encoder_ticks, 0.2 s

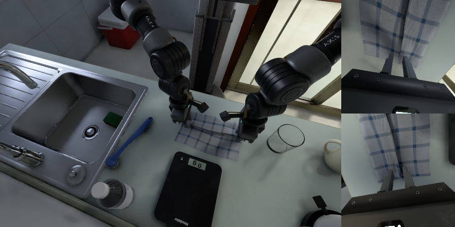R joints 80 -6 -108 54 -57 10 62, 577 52 822, -1 26 -97, 100 3 -1, 26. L joints 90 23 -124 80 -57 5 60, 570 247 821, 0 0 -100, -100 -3 0, 26. Torso joints 763. Camera 879 106 1379, -48 -20 -85, -34 94 -3
2961,1984,816,2668,1397,2158,2750,26,3071,2315,641,2963,1405,2109,2732,26,763

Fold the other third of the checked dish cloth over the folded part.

2978,1957,805,2589,1388,2210,2714,26,3083,2294,642,2905,1391,2150,2703,26,763
